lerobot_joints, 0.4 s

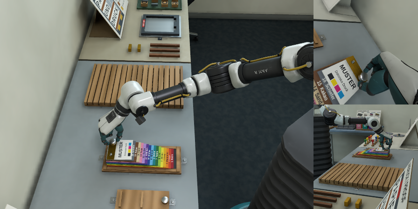R joints 11 49 69 52 -50 -7, 456 -600 885, 0 0 -100, 98 -17 0, 14, tips 17 27 125, 15 67 125, 7 45 70, -10 42 62, -21 41 56. Torso joints 439. Base. Camera 747 58 1853, -41 -54 -74, -79 61 0
{"j1.pos": 11.2, "j2.pos": 48.8, "j3.pos": 69.1, "j4.pos": 51.6, "j5.pos": -50.0, "j6.pos": -7.2, "grip.pos": 15, "thumb_x.pos": 16.8, "thumb_y.pos": 26.7, "thumb_z.pos": 124.7, "index_x.pos": 14.9, "index_y.pos": 67.2, "index_z.pos": 125.4, "middle_x.pos": 6.5, "middle_y.pos": 44.9, "middle_z.pos": 69.8, "ring_x.pos": -10.2, "ring_y.pos": 41.5, "ring_z.pos": 61.8, "little_x.pos": -21.4, "little_y.pos": 40.6, "little_z.pos": 55.6, "t1.pos": 438.5, "forward.pos": 0.0, "left.pos": 0.0, "turn_left.pos": 0.0}

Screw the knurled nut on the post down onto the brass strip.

{"j1.pos": 11.1, "j2.pos": 48.8, "j3.pos": 69.1, "j4.pos": 51.6, "j5.pos": -50.0, "j6.pos": -7.2, "grip.pos": 4, "thumb_x.pos": -0.4, "thumb_y.pos": 34.6, "thumb_z.pos": 124.8, "index_x.pos": 30.4, "index_y.pos": 60.2, "index_z.pos": 125.6, "middle_x.pos": 6.5, "middle_y.pos": 44.8, "middle_z.pos": 69.8, "ring_x.pos": -10.3, "ring_y.pos": 41.5, "ring_z.pos": 61.0, "little_x.pos": -21.1, "little_y.pos": 40.7, "little_z.pos": 55.8, "t1.pos": 438.5, "forward.pos": -0.1, "left.pos": -0.1, "turn_left.pos": 0.0}
